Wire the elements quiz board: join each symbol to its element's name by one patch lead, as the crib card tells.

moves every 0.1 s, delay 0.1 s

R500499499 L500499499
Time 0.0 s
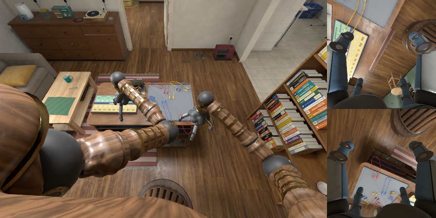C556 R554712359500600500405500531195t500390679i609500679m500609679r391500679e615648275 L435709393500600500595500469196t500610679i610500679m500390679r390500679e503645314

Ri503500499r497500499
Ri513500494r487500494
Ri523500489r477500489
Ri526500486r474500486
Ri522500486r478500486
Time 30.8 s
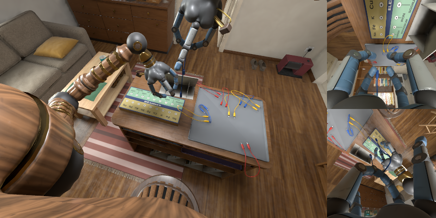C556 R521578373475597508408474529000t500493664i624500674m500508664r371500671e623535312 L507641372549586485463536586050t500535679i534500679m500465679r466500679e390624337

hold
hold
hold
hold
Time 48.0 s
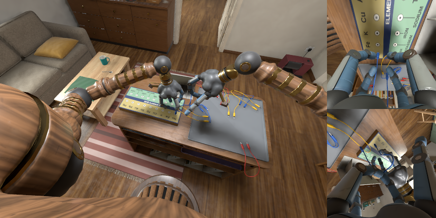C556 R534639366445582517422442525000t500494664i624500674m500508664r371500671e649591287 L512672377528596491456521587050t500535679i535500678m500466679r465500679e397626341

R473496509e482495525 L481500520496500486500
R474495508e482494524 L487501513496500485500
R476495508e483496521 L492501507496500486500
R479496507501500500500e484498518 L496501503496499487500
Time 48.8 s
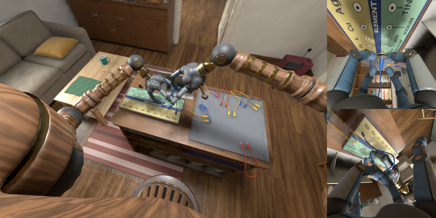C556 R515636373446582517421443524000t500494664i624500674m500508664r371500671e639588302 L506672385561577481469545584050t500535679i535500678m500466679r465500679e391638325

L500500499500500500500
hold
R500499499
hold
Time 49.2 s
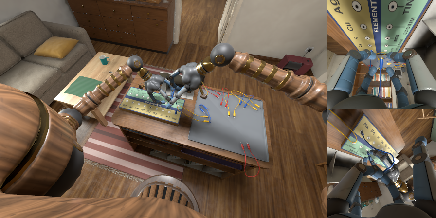C556 R515636373446582517422443524000t500494664i624500674m500508664r371500671e638588302 L505672385561577481469545584050t500535679i535500678m500466679r465500679e391638325

hold
hold
hold
hold
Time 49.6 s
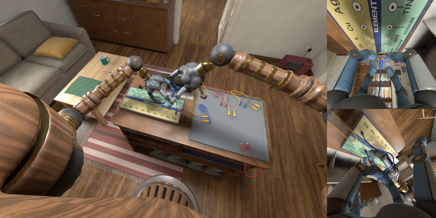C556 R515636373446582517422443524000t500494664i624500674m500508664r371500671e638588302 L505672385561577481469545584050t500535679i535500678m500466679r465500679e391638325

hold
hold
hold
hold
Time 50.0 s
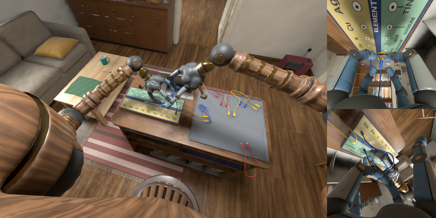C556 R515636373446582517422443524000t500494664i624500674m500508664r371500671e638588302 L505672385561577481469545584050t500535679i535500678m500466679r465500679e391638325

hold
hold
hold
hold
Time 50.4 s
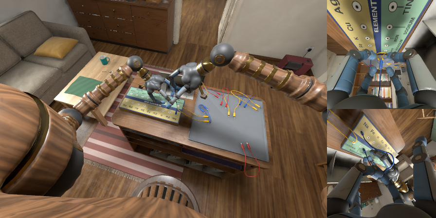C556 R515636373446582517422443524000t500494664i624500674m500508664r371500671e638588302 L505672385561577481469545584050t500535679i535500678m500466679r465500679e391638325

hold
hold
hold
L513499493505500504500t500498500m500502500
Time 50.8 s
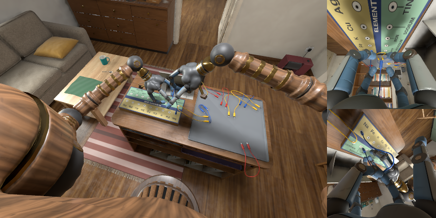C556 R515636373446582517422443524000t500494664i624500674m500508664r371500671e638588302 L505672385561577481469545584050t500535679i535500678m500466679r465500679e391638325

L525499488510500509500t500494500i496500501m500506500r504500501
L525499489510500510500
L518500492507500507500t500494500i495500500m500506500r505500500
L509500495504500503500t500494500i494500500m500506500r506500500
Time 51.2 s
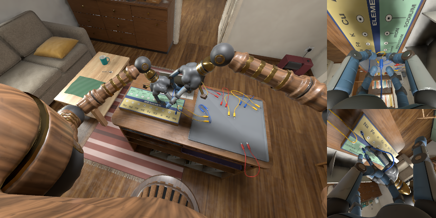C556 R515636373445582517422443524000t500494664i624500674m500508664r371500671e638588302 L514672382551585491465531588040t500530679i532500679m500470679r468500679e395636330

Lt500494500i494500500m500506500r506500500
L500499499t500494500i494500500m500506500r506500500
Lt500494499i494500499m500506499r506500499
Lt500494499i494500499m500506499r506500499
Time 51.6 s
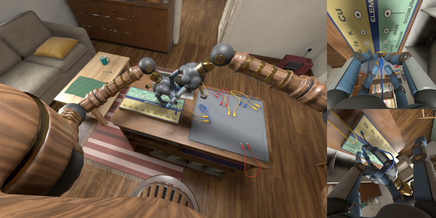C556 R515636373446582517422443524000t500494664i623500674m500508664r371500671e638588302 L515673382550586493464529589026t500522679i525500679m500477679r475500679e395636330

Lt500495500i494500500m500506500r506500500
Lt500496500m500505500r505500500
Lt500496500i495500500m500505500r505500500
Lt500495500i494500500m500506500r506500500
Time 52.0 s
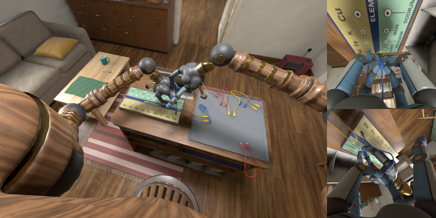C556 R515636373446582517422443524000t500494664i623500674m500508664r371500671e638588302 L515673382550586493464529589013t500516679i519500679m500483679r481500679e395636330

Li494500500m500506500r506500500
Lt500501500i494500500m500501499r501500499
Lt500501499i494500499
Lt500498499i498500499m499503498r503500498
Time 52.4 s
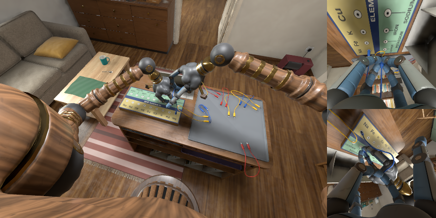C556 R515636373446582517422443524000t500494664i623500674m500508664r371500671e638588302 L515673382550586493464529589010t500515680i513500680m501485680r483500680e395636330

Lt500490496i489500493m499515493r515500494
Lt500483491i479499486m499526486r525500486
Lt500479487i471499479m499532479r532500479
hold
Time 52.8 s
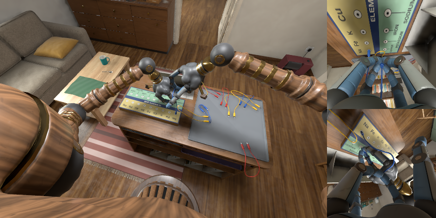C556 R515636373446582517422443524000t500494664i623500674m500508664r371500671e638588302 L515673382550586493464529589006t500513679i511501678m501487679r485500679e395636330

hold
Li473499481
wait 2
R501498499500497500500 L498497500500500501500
R502496500500494500500 L495494502500500502500
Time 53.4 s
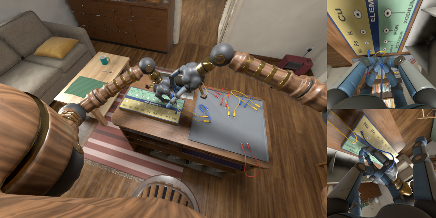C556 R515636373445582516421443523000t500494664i623500675m500508664r371500671e638588302 L515672382550586493464528589005t500512679i511501678m501488679r485500679e395635331

R502495502500490499500 L491490504500500503500
R503496504500487499500 L488488506500499503500
R503499506500485499500 L485488508499499504500
R502501507500485498500 L484489508499500504500e495483512
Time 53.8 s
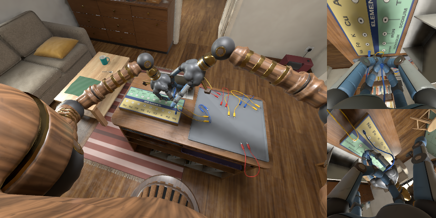C556 R516635375444583506418444508000t500494664i623500675m500508664r371500671e635588305 L509668385546589493462527588005t500512679i511501678m501488679r485500679e393631334

R501505507500485498500 L483491509500500504500
R500510508501485499500e483501514 L482494510500500504500i474500482
R499515509501485499500 L482497509499500504500
R499519509500485498500 L482502509499500505500
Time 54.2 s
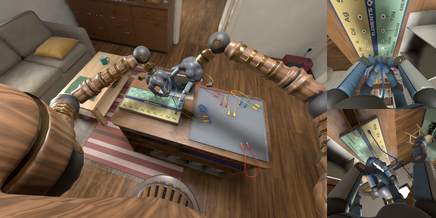C556 R516639379446584493417446487000t500494664i623500675m500508664r371500671e628588310 L501666389540591492460526588005t500512679i511501678m502488679r485500679e390625336

R499524508500485498500 L484507508500500505500
R501528508501485498500 L486511507500500504500
R504532506501485498500e478509512 L490515505500500504500
R505535504501485498500e478509511 L493518503500500505500
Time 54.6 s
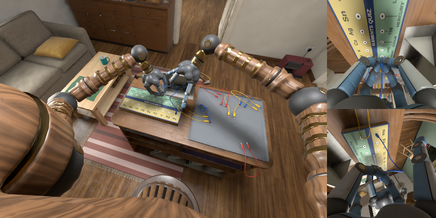C556 R517652382451585480421447468000t500494664i623500675m500508664r371500671e618592316 L494671393534593491458524588005t500512679i511501678m502488679r485500679e389624336

R505536503501485499500e477511510 L496519502500500505500
R506536502501486498500e476511510 L498519501500500504500
R505532502501487498500e477509509 L499518500500499503500t501480487i475499483m497531479r531500479
R504526501501489498500e479507508 L500515498500499503500
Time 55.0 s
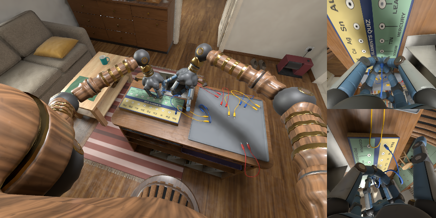C556 R519668384458586470430449450000t500494664i623500675m500508664r371500671e609597319 L493680394529595490457522588005t500512679i511501678m502488679r485500679e390625337

R503518500501493499500e485504506 L500510498
R502510499500496499500e488504504 L500505499501500502500
R501504499e492501503 L501502499
Re496500501
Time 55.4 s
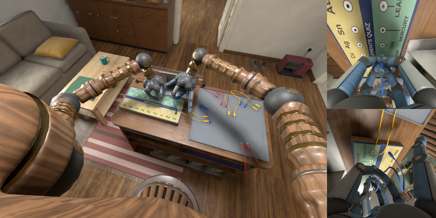C556 R520674384462586467434449445000t500494664i623500675m500508664r371500671e605598321 L493683394526596491456520588005t500512679i511501678m501488679r485500679e391625337

R501499499501500500500
hold
Rt500506495m500491493
Rt500492504m500506502r495500496 L501498499501501500500
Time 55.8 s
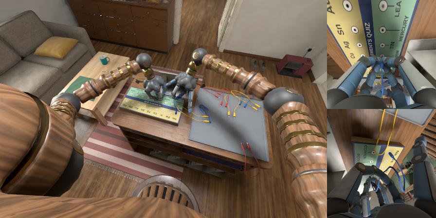C556 R520674384462586468434450445000t500493664i623500675m500508664r371500671e605599321 L493683394526596491456520588005t500512679i511501678m501488679r485500679e391625337

Rt500462514i512500492m500536513r490500493 L501499499502501501500
Rt500444515i518500487m500559515r484500487 L501500499502500501500
Rt500451510i518500487m500554512r484500487 L501501498
Rt500472502 L501502498t501480487i476499484m497531478r531500478
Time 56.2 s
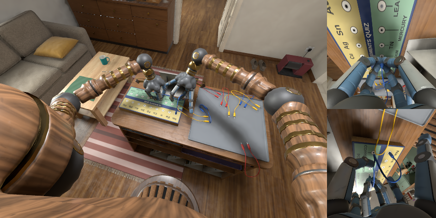C556 R520674384462586468434450445094t500443679i636500666m500557679r361500664e605599321 L493684394525597493456518588005t500512679i511501678m501488679r485500679e391625337

Rt500487500m500513500r491500492 L501503499t501480487
Rt500496499i505500496r495500496 L501503499t501480487
Rt500497499i504500496r495500496 L501504499t501480487
R501498498t500499500r498500498 Lt501480487
